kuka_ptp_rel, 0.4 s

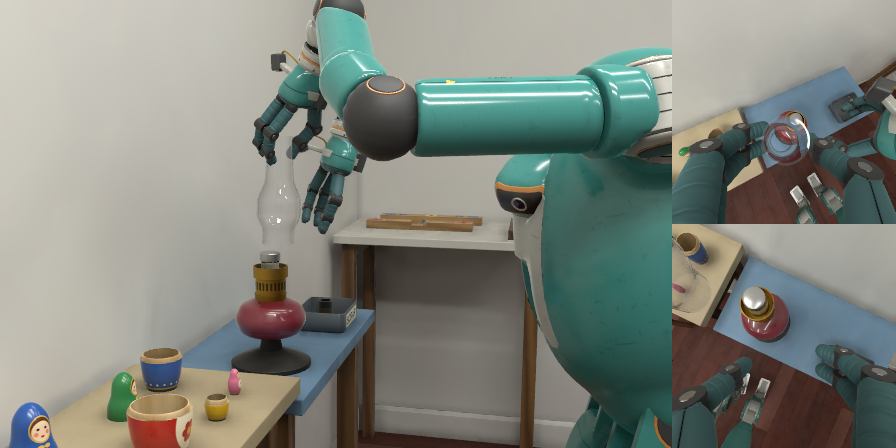R joints 70 54 -47 114 71 -94 136, 477 -149 240, 31 9 -95, 36 -93 3, 69, tips 0 -44 145, 12 42 146, -12 42 146. L joints 86 35 -42 99 -112 94 -53, 517 -13 368, 43 -32 -85, -59 -81 1, 34, tips 0 27 146, 12 -23 146, -12 -25 146. Torso joints 487. Base. Camera 286 1242 441, 11 -98 -15, -99 -11 0

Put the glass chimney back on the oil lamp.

R: PTP_REL {A1 -15.96, A2 19.63, A3 11.37, A4 22.18, A5 -2.61, A6 10.96, A7 6.45}
R: GRIP(70.0)
L: PTP_REL {A1 3.80, A2 -8.50, A3 -2.63, A4 -12.29, A5 -2.98, A6 -3.64, A7 -3.97}
L: GRIP(19.6)
